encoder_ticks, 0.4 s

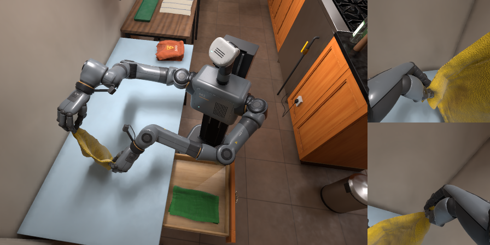R joints 66 83 -24 101 69 -71 33, 646 -354 1221, 45 0 -89, 89 1 45, 0, tips 18 48 119, 25 60 124, 6 60 124, -13 55 121. L joints 80 9 -56 77 29 -70 115, 653 -245 1019, 23 -68 -70, -95 -31 -1, 0, tips 15 -39 125, 24 -53 126, 6 -52 126, -13 -47 121. Torso joints 514. Base. Camera 777 167 1841, -48 -25 -84, -50 87 2
2795,2991,1773,3193,2828,1241,2424,0,18,48,119,25,60,124,6,60,124,-13,55,121,2962,2152,1407,2928,2379,1253,3356,0,15,-39,125,24,-53,126,6,-52,126,-13,-47,121,514,0,0,2048

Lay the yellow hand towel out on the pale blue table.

2810,2960,1754,3157,2827,1245,2394,0,20,61,113,24,45,119,6,55,121,-13,56,121,2954,2198,1437,2981,2424,1216,3301,0,20,-71,110,22,-34,117,6,-41,120,-13,-47,121,514,0,0,2048
